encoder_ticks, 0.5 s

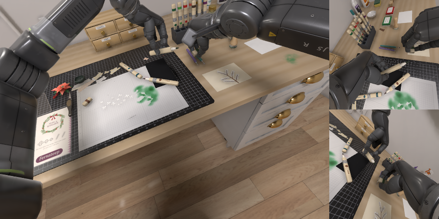R joints 119 6 -91 75 -110 45 -148, 661 156 111, 26 16 -95, 64 71 29, 11, tips 14 33 125, 24 58 126, 6 60 126, -10 43 56, -22 42 51. L joints 114 50 -76 75 95 -79 22, 650 278 107, -24 -26 -94, -96 18 20, 7, tips 13 -34 124, 24 -55 125, 7 -57 126, -10 -43 55, -22 -42 51. Torso joints 90. Camera 238 39 388, 51 34 -79, 40 -91 -14
3407,2116,1013,2901,794,2564,365,11,14,33,125,24,58,126,6,60,126,-10,43,56,-22,42,51,3341,2620,1188,2904,3128,1148,2303,7,13,-34,124,24,-55,125,7,-57,126,-10,-43,55,-22,-42,51,90

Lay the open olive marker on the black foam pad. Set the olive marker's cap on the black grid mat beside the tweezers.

3380,2065,1000,2848,839,2615,387,0,16,54,117,22,48,122,6,49,121,-11,43,56,-22,42,51,3315,2644,1182,2920,3110,1224,2057,0,15,-54,117,22,-48,123,6,-45,121,-10,-44,55,-21,-42,51,90
